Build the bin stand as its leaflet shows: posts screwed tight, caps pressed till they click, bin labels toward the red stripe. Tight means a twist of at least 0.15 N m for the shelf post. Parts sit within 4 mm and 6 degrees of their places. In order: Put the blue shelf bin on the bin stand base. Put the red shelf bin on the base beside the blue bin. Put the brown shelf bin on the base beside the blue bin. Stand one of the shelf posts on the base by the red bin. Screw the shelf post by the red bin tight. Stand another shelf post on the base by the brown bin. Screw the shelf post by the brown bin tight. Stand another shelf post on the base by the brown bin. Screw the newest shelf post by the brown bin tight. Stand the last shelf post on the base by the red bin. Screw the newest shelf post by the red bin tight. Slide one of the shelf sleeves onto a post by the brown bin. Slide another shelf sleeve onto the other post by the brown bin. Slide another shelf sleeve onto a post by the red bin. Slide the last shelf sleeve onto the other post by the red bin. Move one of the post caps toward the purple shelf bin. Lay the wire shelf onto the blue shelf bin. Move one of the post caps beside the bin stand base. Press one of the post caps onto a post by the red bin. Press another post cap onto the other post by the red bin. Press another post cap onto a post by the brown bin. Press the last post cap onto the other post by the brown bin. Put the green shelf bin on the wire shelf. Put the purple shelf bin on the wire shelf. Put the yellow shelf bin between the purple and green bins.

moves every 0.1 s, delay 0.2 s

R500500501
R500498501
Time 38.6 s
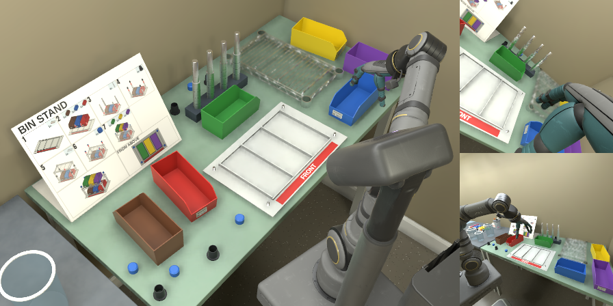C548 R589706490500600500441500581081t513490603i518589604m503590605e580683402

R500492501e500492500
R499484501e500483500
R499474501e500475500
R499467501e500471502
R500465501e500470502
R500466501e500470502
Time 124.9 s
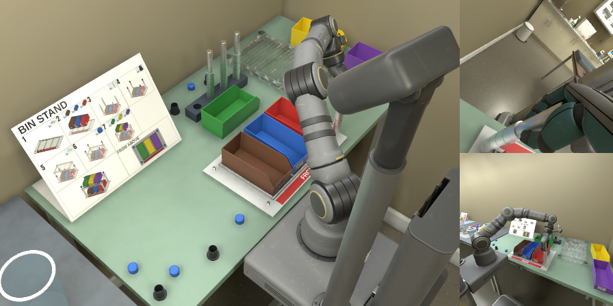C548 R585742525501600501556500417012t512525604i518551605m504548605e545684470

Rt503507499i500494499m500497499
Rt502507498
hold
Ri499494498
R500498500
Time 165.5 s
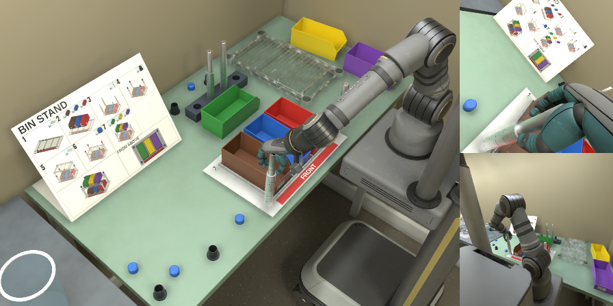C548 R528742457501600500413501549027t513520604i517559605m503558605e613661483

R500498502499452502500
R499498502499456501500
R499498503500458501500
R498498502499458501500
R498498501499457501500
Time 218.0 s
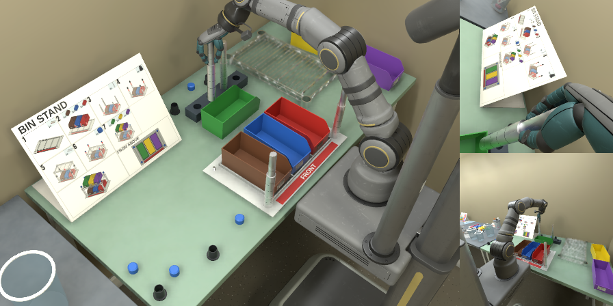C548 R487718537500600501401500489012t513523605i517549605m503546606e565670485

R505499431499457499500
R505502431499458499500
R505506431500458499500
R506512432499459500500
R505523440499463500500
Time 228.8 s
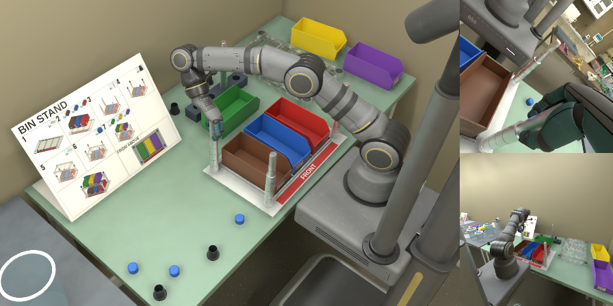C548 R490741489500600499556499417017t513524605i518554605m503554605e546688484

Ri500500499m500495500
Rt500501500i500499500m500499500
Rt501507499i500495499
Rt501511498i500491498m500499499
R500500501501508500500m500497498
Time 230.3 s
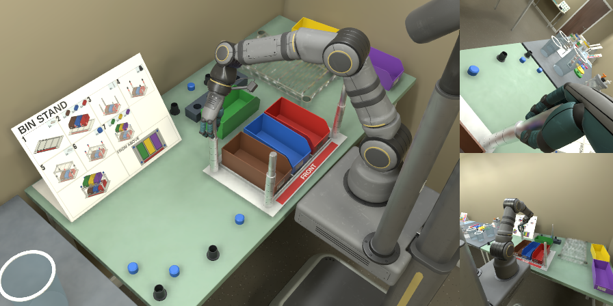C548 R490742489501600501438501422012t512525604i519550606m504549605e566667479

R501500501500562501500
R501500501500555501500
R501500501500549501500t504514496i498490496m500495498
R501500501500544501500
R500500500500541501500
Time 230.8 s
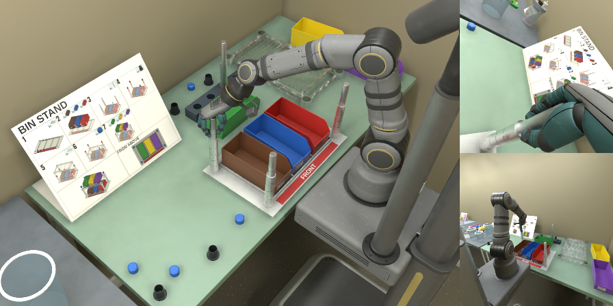C548 R490742489501600500400501497011t512526604i519551606m504550605e579658467

R500500500501539501500e498500482
R500500500501542500500
R500500501501547500500
R500499501502553500500
R500499502502561500500
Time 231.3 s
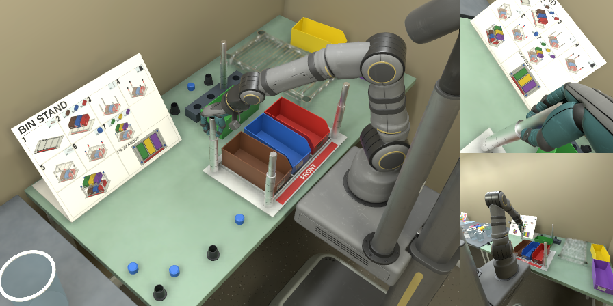C548 R490742489500600498414501552011t512527604i518552606m504550605e581657461

R500499502503567499500
R500499502503571499500
R500499501502572499500
R500499500502572500500
R501499500501572500500
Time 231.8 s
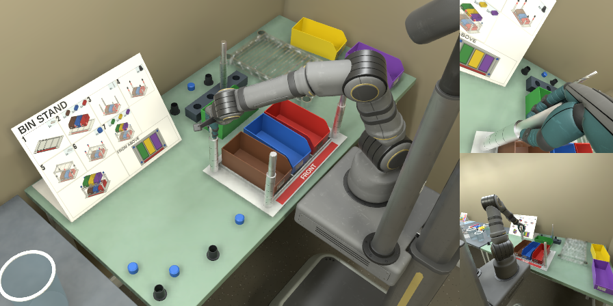C548 R490742489500600499481501598012t513526605i518551606m504549605e570662452

R501499500501572500500
R501499500500572499500
R501499500500572499500
R501499500499568499500
R501499501499550499500
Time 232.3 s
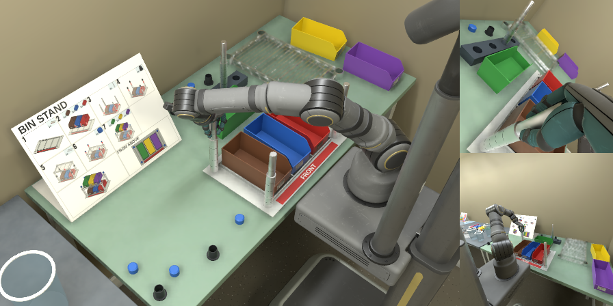C548 R490742489499600501571500571012t513526605i518551606m504549605e550676448

R501499501499529499500
hold
hold
R501499501500501500500
hold
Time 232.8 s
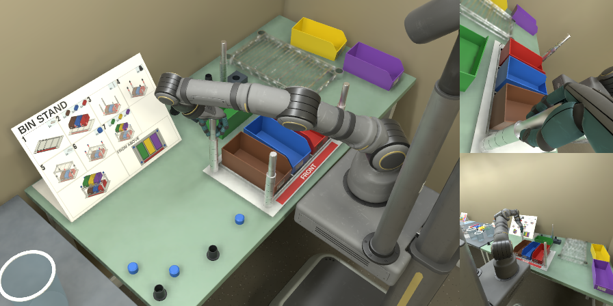C548 R490742489500600500597500525012t513526605i518551606m504549605e540689456

R501499501500499500500t501510497i499491497m500497499
R501500501500494500500t500504499i500497499m500499499
R501500501500487500500t500499500i500501500m500501500
R500500501500476500500t500499500i500502500m500502500
R500500501500465500500t500498500i500502500m500502500
R500500501500452500500t500498500i500502500m500503500
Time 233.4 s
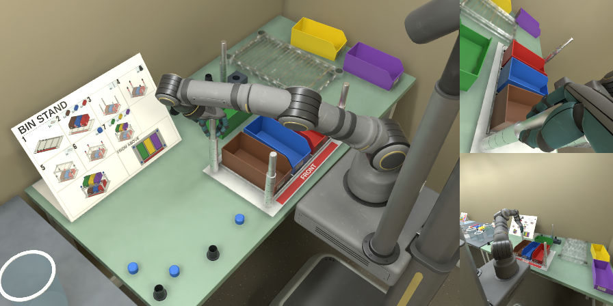C548 R490742489500600500595500531014t513524605i518552606m504549605e540688455

R501499501500440500500t500495500i500506500m500507500
R501499500500432500500m500508500
R501499500500428500500t500498500m500505500
R500499500501427500500i500501500
R500500500501426500500
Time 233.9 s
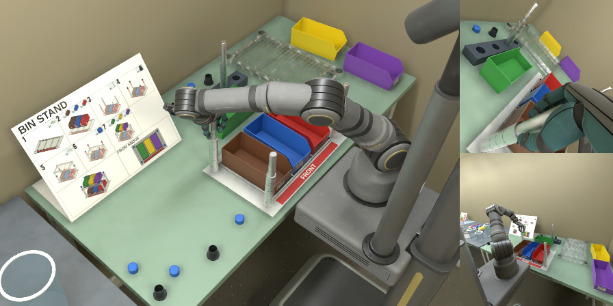C548 R490742489500600500553500585025t513520605i518558606m503557605e551676448

R500500499500426500500t500501500
R500500498500426499500
R501500498500428500500
R501500499500431500500
R501499500500439501500
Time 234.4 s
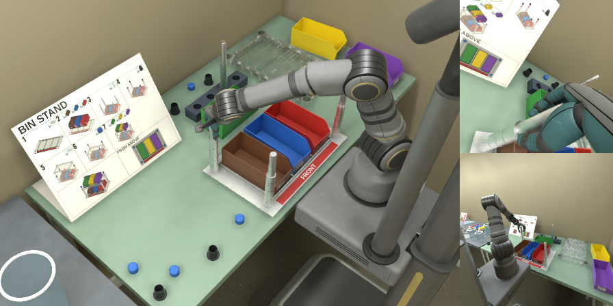C548 R490742489501600500458500591025t513520605i518558606m503558605e571661452

R500498502500447501500
R500497503500454501500e511498521
R500498503500458501500
R499498503500457501500e502501524
R499498502499456501500
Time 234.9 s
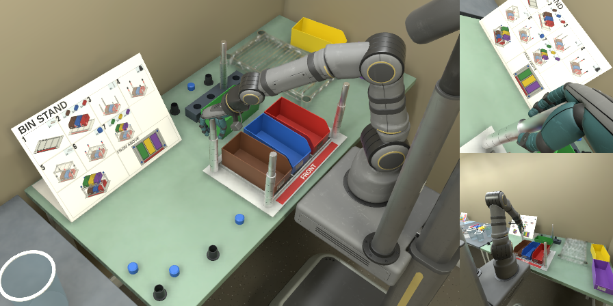C548 R491742488502600501407502536025t513520605i518558606m503558605e581658461

R498497502498452502500
R498497501498444501500
R498497500498436501500e479516540
R498498500498430501500
R499498501497428501500
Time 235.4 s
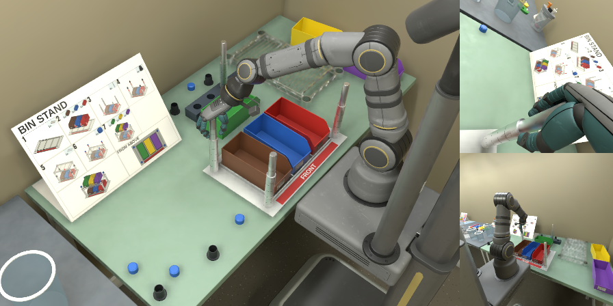C548 R491742489502600502404502473025t513520605i518558606m503558605e580659470

R500498502497427500500
R501499502498427500500
R502500502499427500500
R502500502499427499500
R501500502500428499500
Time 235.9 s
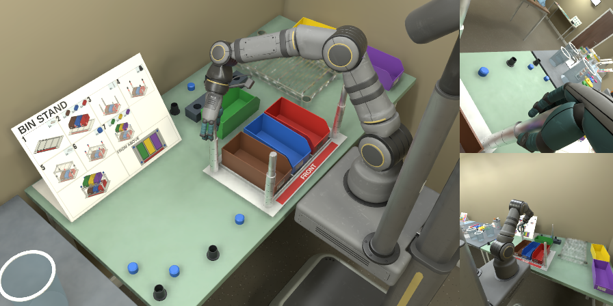C548 R490742488500600501468501405025t513520605i518558606m503558605e567670486

R501500502500433499500
R501501501500452499500
hold
R501500501500489499500
hold
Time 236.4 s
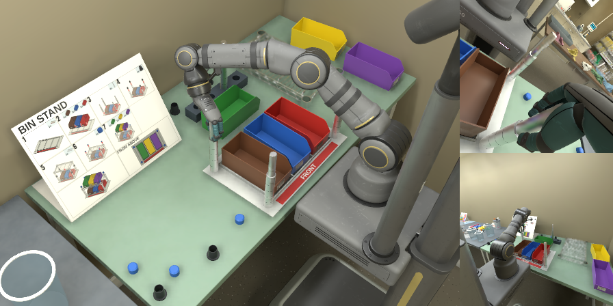C548 R490742489499600500551501414025t513520605i518558606m503558605e550687489

hold
hold
Rt500504500i500495500m500497500
Rt500506500i500493500m500495500
Ri500493499
Rt500506499i500493499m500495500
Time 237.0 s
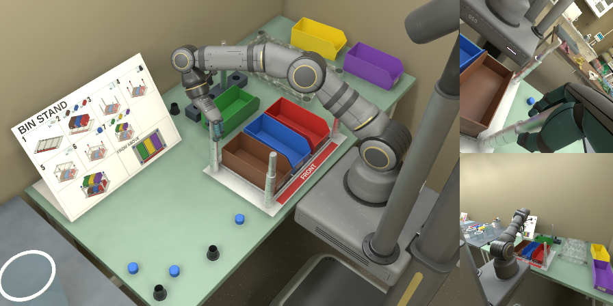C548 R490742489500600500556500417024t513521605i518557606m503558605e548689489

Rt500500499i500498499m500495500
Rm500495500
R501499500m500495500
Rt500503499i500497499m500500499
Rt500509498i500494499m500499499
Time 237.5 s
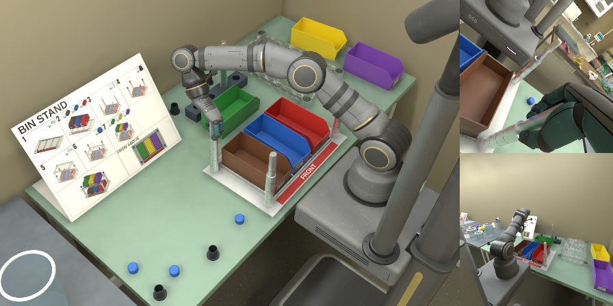C548 R490742489500600500556500417015t513524604i518552605m503550606e548689489

Rt501512497i499493498
R500499501500505500500t501511498m500498499
R501499500500523500500m500497499
R501499500500544500500
R501499500500561500500i500493498
R500499500499569500500t501510497
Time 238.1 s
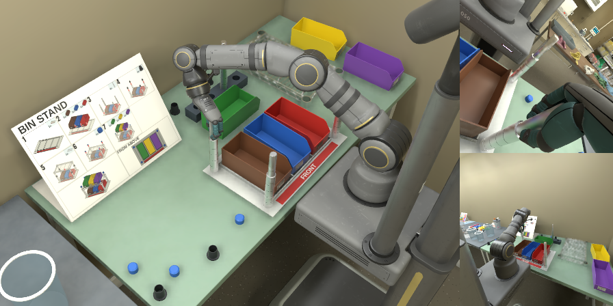C548 R490742489500600501546501411013t513525604i517551605m503550605e549688489

R500499500499572500500t501511497e546453486
R500499501499572500500t501512496i499492497m500497498
R500499501500572500500t502514496
R500499501500573500500
R501499501500573501500
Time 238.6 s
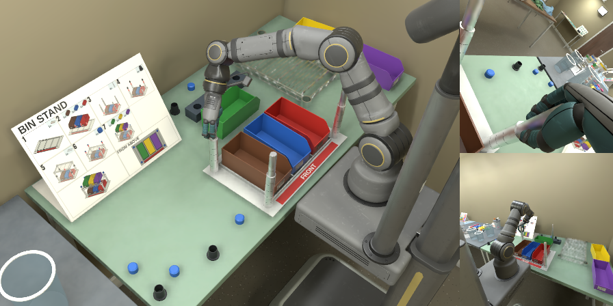C548 R490742489501600500458501409012t512525604i518550605m503549605e565671488

R501499502501571501500
R501499502501565501500
R501499502501558501500
R501499502501552501500e511492469
R500499501500547501500t503511496i500490497m501495498
